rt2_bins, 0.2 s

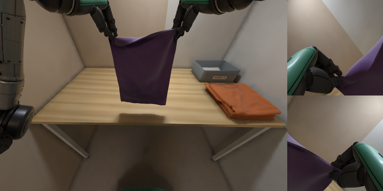R 538 -113 446, 49 18 -85, 80 29 52, 0, tips 15 44 124, 23 52 126, 3 49 126, -12 46 122, -27 48 109. L 541 112 444, 50 -19 -85, -80 29 -53, 0, tips 15 -39 125, 22 -55 127, 3 -49 127, -13 -47 122, -28 -49 109. Base. Head 0 34. Camera 142 0 505, 75 0 -66, 0 -100 0

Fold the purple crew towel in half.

0 120 127 126 126 131 126 255 128 128 128 128 128 128 128 128 128 128 128 128 128 128 128 121 128 126 129 130 128 255 128 128 128 128 128 128 128 128 128 128 128 128 128 128 128 128 128 128 128 128
